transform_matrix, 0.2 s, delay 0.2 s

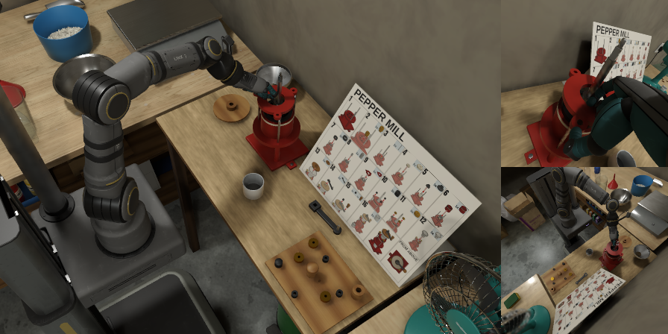R 524 97 199, 32 18 -93, 52 -85 2, 23, tips 14 15 91, 13 64 92, 5 38 52. Base. Camera -2 -683 1183, 31 49 -81, 84 -54 0
matrix: 0.788 0.523 0.325 0.524 0.491 -0.852 0.183 0.097 0.372 0.015 -0.928 0.199; gripper: 0.023; thumb: 0.014 0.015 0.091; index: 0.013 0.064 0.092; middle: 0.005 0.038 0.052
base: 0.000 0.000 0.000

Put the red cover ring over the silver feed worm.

matrix: 0.785 0.523 0.332 0.524 0.493 -0.852 0.176 0.098 0.375 0.026 -0.927 0.198; gripper: 0.025; thumb: 0.014 0.013 0.091; index: 0.013 0.066 0.092
